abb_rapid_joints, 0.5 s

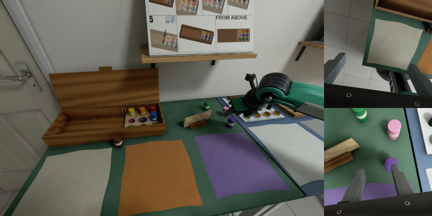R joints 129 84 -120 127 -103 73 -133, 518 -418 101, 51 -2 -86, -5 -100 0, 46. L joints -13 137 36 96 137 -98 30, 481 344 358, 0 0 -100, 0 -100 0, 110. Torso joints 455. Base. Head -12 36. Camera 139 -19 462, 79 -17 -59, -21 -98 0
T_ROB_R: MoveAbsJ [129.5,83.6,-120.1,126.5,-103.2,73.2,-132.8], vmax, fine, tool0;
T_ROB_R: g_MoveTo 45.6;
T_ROB_L: MoveAbsJ [-13.5,136.7,36.3,95.7,137.1,-97.7,30.1], vmax, fine, tool0;
T_ROB_L: g_MoveTo 110.0;
Set_torso [455.3];
Set_base [0.0,0.0,0.0];
Set_head [-11.9,35.9];

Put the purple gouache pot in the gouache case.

T_ROB_R: MoveAbsJ [122.7,85.6,-122.7,122.8,-108.8,65.6,-135.9], vmax, fine, tool0;
Set_base [-0.1,0.0,0.0];
Set_head [-11.8,36.0];
